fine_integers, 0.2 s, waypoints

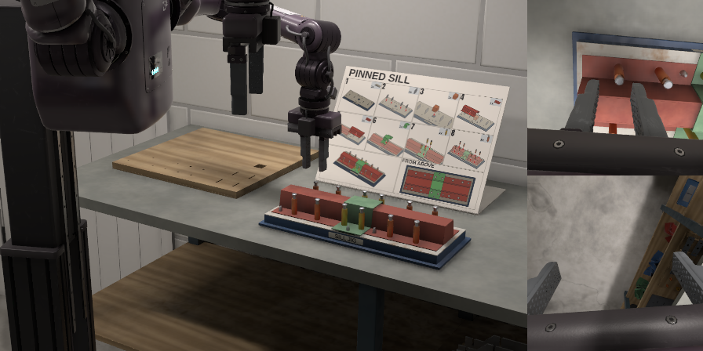R 350 -272 433, 0 0 -100, 0 100 0, 110. L 370 363 117, 1 1 -100, 92 -39 1, 31. Base. Camera 593 -1474 746, -17 93 -33, 98 18 -1
34984,-27210,43347,0,-31393,-8,11000,37018,36339,11721,26163,17344,234,3076,0,0,0

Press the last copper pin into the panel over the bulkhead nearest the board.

34937,-27222,43375,3,-31413,-17,11000,34692,37949,14721,26240,17341,64,5815,6,-13,0
